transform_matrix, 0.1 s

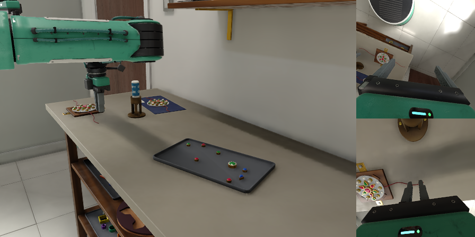R 547 -4 852, 0 0 -100, -21 -98 0, 17. L 427 391 1112, 0 0 -100, 0 100 0, 110. Base. Camera -57 -948 1174, 70 64 -32, 67 -74 0
right matrix: 0.979 -0.205 0.005 0.547 -0.205 -0.979 -0.002 -0.004 0.005 0.001 -1.000 0.852; gripper: 0.017
left matrix: -1.000 -0.001 -0.002 0.427 -0.001 1.000 -0.003 0.391 0.002 -0.003 -1.000 1.112; gripper: 0.110
base: 0.000 0.000 0.000

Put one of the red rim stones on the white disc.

right matrix: 0.982 -0.188 -0.002 0.554 -0.188 -0.982 -0.009 -0.060 -0.001 0.009 -1.000 0.851
left matrix: -1.000 -0.001 -0.001 0.427 -0.001 1.000 -0.001 0.391 0.001 -0.001 -1.000 1.112
